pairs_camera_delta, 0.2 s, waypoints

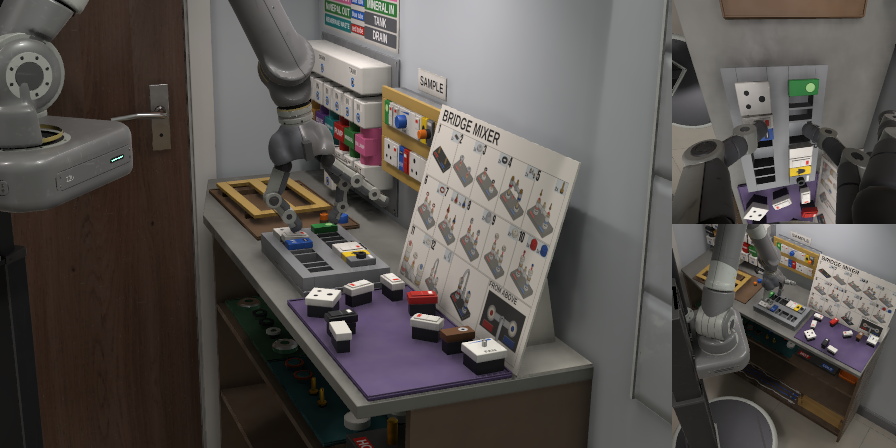R -40 -13 1881, 16 93 34, 95 -23 19, 47, tips 0 -34 174, 30 121 160, 0 35 178, -30 122 159. Base. Camera 633, 0 -95 -30

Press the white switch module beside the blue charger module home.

position x=+2 y=+23 z=+7 rotation rx=+0.1 ry=+0.2 rz=-0.5 grip=+4 thumb thumb_x=+0 thumb_y=-4 thumb_z=+2 index index_x=+0 index_y=+3 index_z=-2 middle middle_x=+0 middle_y=+0 middle_z=+0 ring ring_x=+0 ring_y=+2 ring_z=-1 | base forward=+0 left=+0 turn_left=+0.0
